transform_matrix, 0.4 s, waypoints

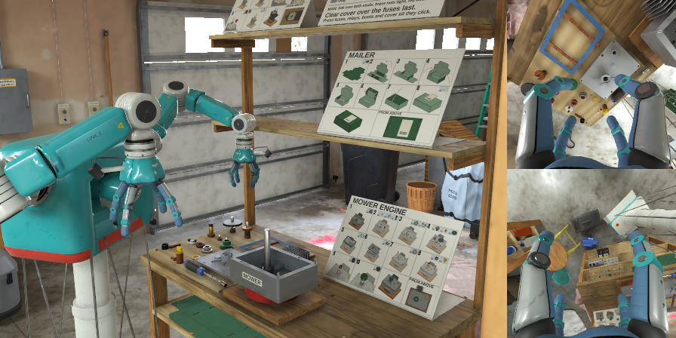R 389 -325 443, 0 1 -100, 0 100 1, 126, tips 0 -73 123, 72 0 123, 0 72 123, -72 0 123. L 289 540 308, -1 0 -100, 80 -60 0, 81, tips 0 51 124, 44 0 124, 0 -44 124, -44 0 124. Base. Camera 907 -1186 751, -31 93 -21, 95 32 -2
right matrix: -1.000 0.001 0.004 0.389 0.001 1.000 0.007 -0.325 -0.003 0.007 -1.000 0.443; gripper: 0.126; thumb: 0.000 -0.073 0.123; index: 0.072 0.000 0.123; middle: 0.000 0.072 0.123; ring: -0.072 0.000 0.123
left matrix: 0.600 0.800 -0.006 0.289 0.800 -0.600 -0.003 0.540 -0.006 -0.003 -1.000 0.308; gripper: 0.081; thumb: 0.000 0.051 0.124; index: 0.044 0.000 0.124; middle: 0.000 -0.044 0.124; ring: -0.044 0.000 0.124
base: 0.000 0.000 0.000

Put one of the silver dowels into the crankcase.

right matrix: -1.000 0.001 0.004 0.388 0.001 1.000 0.007 -0.325 -0.004 0.007 -1.000 0.444
left matrix: 0.004 1.000 0.003 0.224 1.000 -0.004 -0.005 0.599 -0.005 0.003 -1.000 0.230; gripper: 0.050; thumb: 0.000 0.035 0.124; index: 0.024 0.000 0.124; middle: 0.000 -0.024 0.124; ring: -0.024 0.000 0.124
